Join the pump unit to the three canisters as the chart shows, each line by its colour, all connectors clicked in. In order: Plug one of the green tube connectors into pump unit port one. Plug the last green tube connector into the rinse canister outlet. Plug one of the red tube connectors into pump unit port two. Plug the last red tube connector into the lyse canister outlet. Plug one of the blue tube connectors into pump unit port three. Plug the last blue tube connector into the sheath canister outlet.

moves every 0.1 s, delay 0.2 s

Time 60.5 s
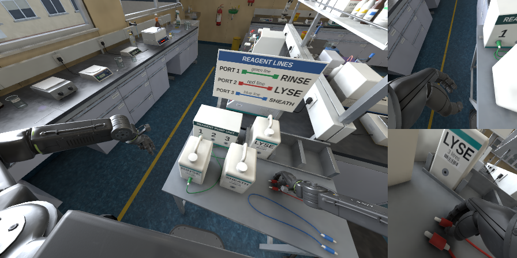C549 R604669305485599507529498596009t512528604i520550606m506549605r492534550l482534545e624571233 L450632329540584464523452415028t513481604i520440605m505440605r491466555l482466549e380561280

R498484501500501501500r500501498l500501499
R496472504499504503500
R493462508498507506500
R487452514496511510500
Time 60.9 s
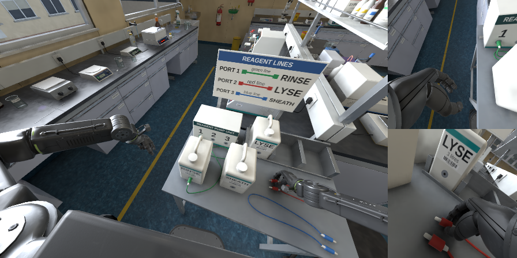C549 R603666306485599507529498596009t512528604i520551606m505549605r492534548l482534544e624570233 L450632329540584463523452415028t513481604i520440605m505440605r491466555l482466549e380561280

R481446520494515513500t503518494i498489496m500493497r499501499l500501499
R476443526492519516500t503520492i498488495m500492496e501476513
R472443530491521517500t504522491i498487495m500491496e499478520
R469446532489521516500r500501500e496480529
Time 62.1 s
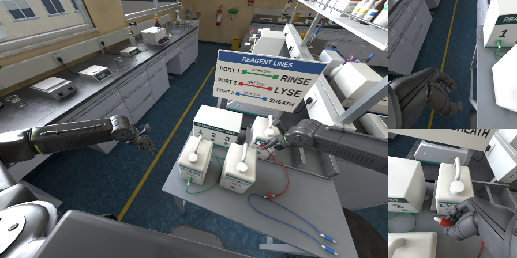C549 R579625330450586499568540561009t513529604i521550606m506549605r491536547l482535543e621554251 L450632329540584464523452415028t513481604i520440605m505440605r491466555l482466549e380561280

R468493522494511504500e477496536 Le501500502
R465495521494512503500
R464496520494512503500
R460498518494514502500
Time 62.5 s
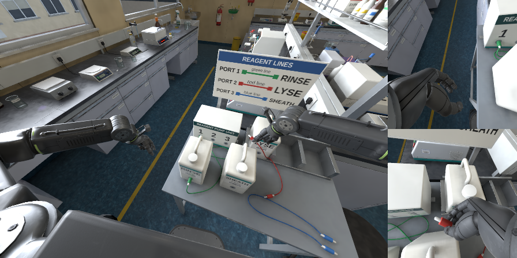C549 R569622338445583498572549549009t513529604i521550606m506549605r491536547l482535543e615552263 L450632329540584464523452415028t513481604i520440605m505440605r491466555l482466549e380560280

R458500517494515502500 L500499499
R457501515493515501500
R458501513493515501500e464502533
R459503512493516502500t505522491i497487494e463502530
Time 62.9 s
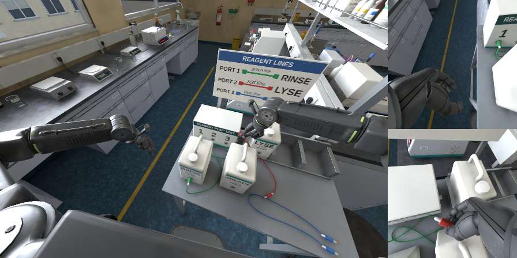C549 R556621345443582501577554533009t513529604i521550606m506549605r491536547l482535543e606552274 L450632329540584464523452415028t513481604i520440605m505440605r491466555l482466549e380560280

R460505511493517502500
R461509509493518503500
R463512508494519504500e463504522 Le501502501
R467516507495520505500e467506518
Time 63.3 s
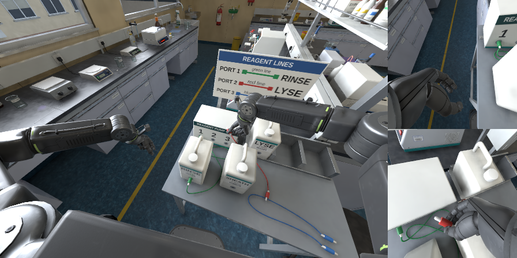C549 R543623349441581505581558514009t513528604i521550605m506549605r491536547l482535543e595553284 L450632329540584464523452415028t513481604i520440605m505440605r491466555l482466549e380560280

R472520505496521506500e471509514 Le501498503
R477523504496520506500
R482526503497520507500
R486529501498520507500
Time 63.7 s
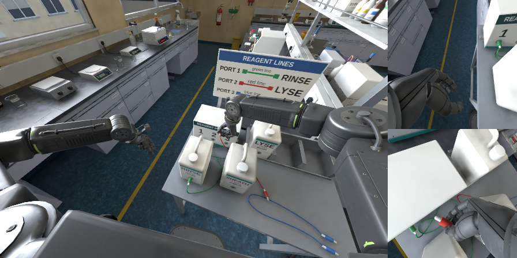C549 R532628352439578513578562492009t513528604i521550605m506549605r491536547l482535543e584555290 L450631329540584463523452415028t513481604i520440605m505440605r491466555l482466549e380560280

R489532500500521508500
R492534499501521508500
R495536499502520508500
R498535498503519507500
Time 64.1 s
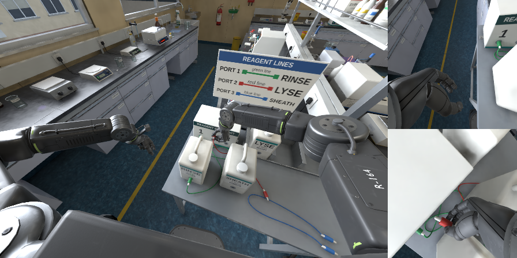C549 R526638354437573526568568473009t513528604i521550605m506549605r491536547l482535543e579562292 L450632329540584464523452415028t513481604i520440605m505440605r491466555l482466549e381559280

R499533498503517506500
R501523498502513504500
R501513498
hold
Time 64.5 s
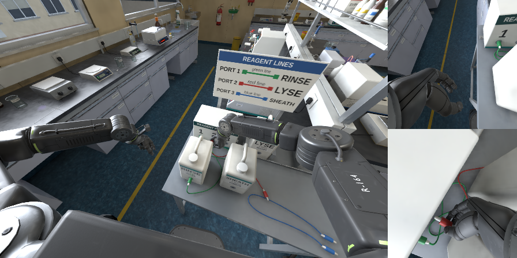C549 R525649354439568541556574462009t514528604i521550605m506549605r491536547l482535543e579570291 L450632329540584464523452415028t513481604i520440605m505440605r491466555l482466549e381559280

hold
hold
hold
hold
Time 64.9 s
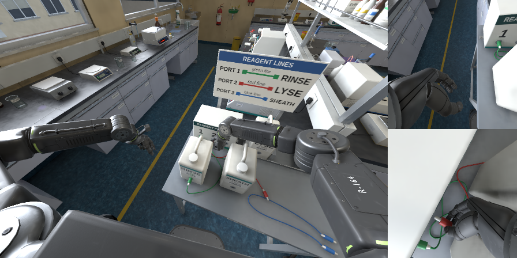C549 R525652354440567544553574460009t514528604i521550605m506549605r491536547l482535543e579572290 L450632329540584464523452415028t513481604i520440605m505440605r491466555l482466549e381559280

hold
R501499498
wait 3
R502501500501499500500
R503504501502498500500
R503509501503497500500
R503513501503496499500
R502515501
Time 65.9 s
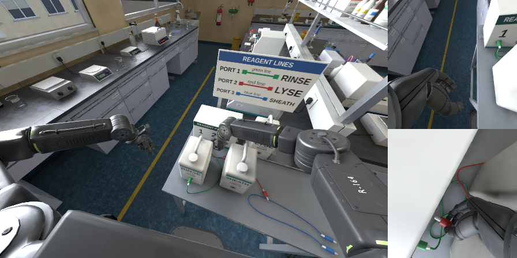C549 R526652355439567544554575461009t514528604i521550605m506549605r491536547l482535543e579573290 L450632329540584463523452415028t513481604i520440605m505440605r491466555l482466549e381559280

R502514501502497500500
R501510501
R502507501
R502503501500500500500
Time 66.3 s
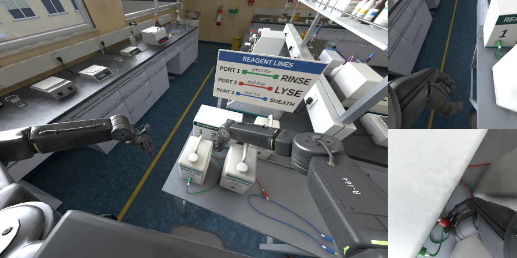C549 R526657355438566543556575465009t514528604i521550605m506549605r491536547l482535543e577576290 L450632329540584463523452415028t513481604i520440605m505440605r491466555l482466549e380559280

R503501502
R502499503
R502499503
R503499504
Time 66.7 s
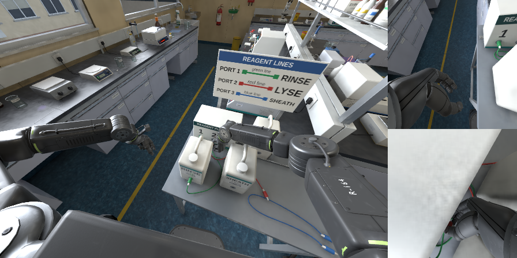C549 R527659356438566542556575465009t514528604i521550605m506549605r491536547l482535543e576577289 L450632329540584464523452415028t513481604i520440605m505440605r491466555l482466549e381559280

R503499505
R503499505
hold
hold
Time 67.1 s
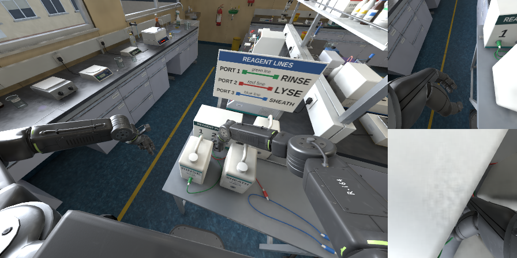C549 R527659357438566542556575465008t513529604i521550605m505549605r491536547l482535543e576578290 L450632329540584464523452415028t513481604i520440605m505440605r491466555l482466549e381560281

hold
Rt507521491i497486494m500491495
hold
R502498503
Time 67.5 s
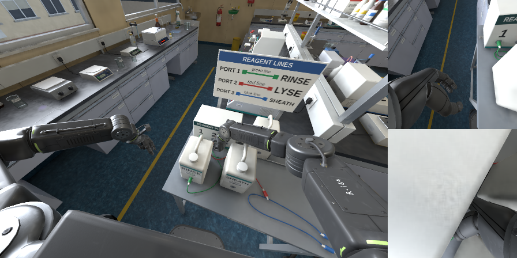C549 R527659358438566542556575465008t512529604i521550605m505549605r491536547l482535543e575578291 L450632330540584464523452415028t513481604i520440605m505440605r491466555l482466549e381560282

R502498502
R502498501
R502498500
R503498500
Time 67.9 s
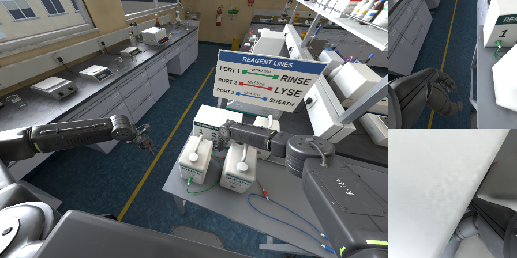C549 R527659358438566542556575465008t513529604i521551605m506550604r491536547l482535543e575578291 L450632330540584464523452415028t513481604i520440605m505440605r491466555l482466549e381560282

R503499500
R501500499
R501501499
R500501499
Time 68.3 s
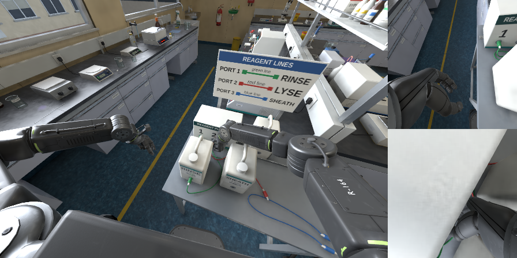C549 R527659357438566542556575465008t513529604i521550605m506549604r491536547l482535543e576578290 L450632329540584464523452415028t513481604i520440605m505440605r491466555l482466549e381560281

R499500499
R499500499
R499499499
R499498497t505517494i497488496m499494498
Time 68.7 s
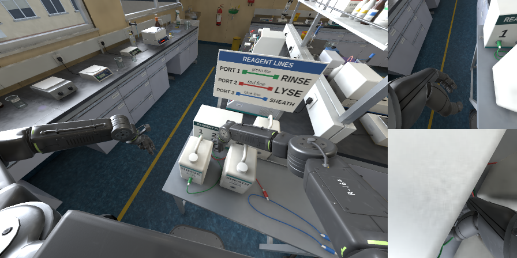C549 R527659357438566543556575465009t514528604i521550605m506549604r491536547l482535543e576578290 L450632329540584463523452415028t513481604i520440605m505440605r491466555l482466549e381560281

R500497498t504516494i497489496m499495498
R501498499
R502498501i497488496
R502499502
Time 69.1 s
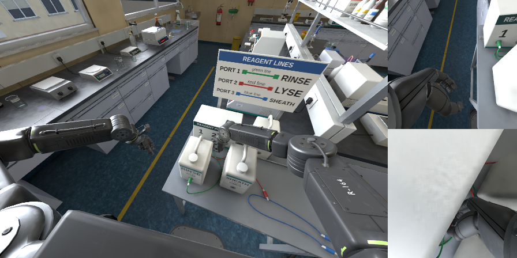C549 R526659356438566543556575465009t516528604i520551605m506548604r491536547l482535543e576578289 L450632329540584463523452415028t513481604i520440605m505440605r491466555l482466549e381559280

R502499502t502517494
Rt502519493i498486495m500495498
R502500501t502521492i498485494m500494497
R502500500t503522491m500493497
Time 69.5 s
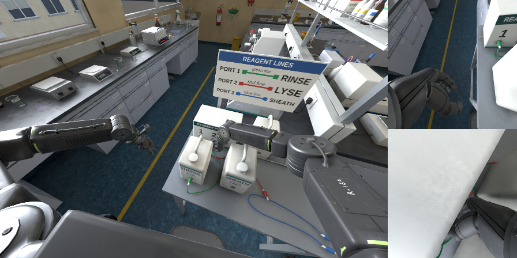C549 R526659357438566542556575465009t515528604i519551606m505548604r491536547l482535543e576578290 L450632329540584464523452415028t513481604i520440605m505440605r491466555l482466549e381560281

R502499499
R502498499
R502497498
R502498498
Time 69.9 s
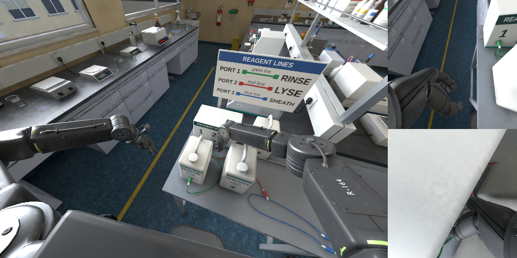C549 R527659357438566542556575465008t514529604i519551606m506548604r491536547l482535543e576578290 L450632329540584464523452415028t513481604i520440605m505440605r491466555l482466549e381560281

hold
R503499497t501522491m499494497
R503500497
R503500498t501520492m499495498
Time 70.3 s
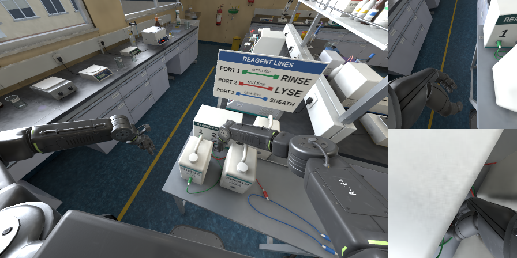C549 R527658356438566542556575465009t515528604i519551606m506548604r491536547l482535543e576578289 L450632329540584463523452415028t513481604i520440605m505440605r491466555l482466549e381559280

R501500500t501515495i499488496m500497499
R501499501
R501499502t501515495m500496498
Rt501517493i498487495m500495497
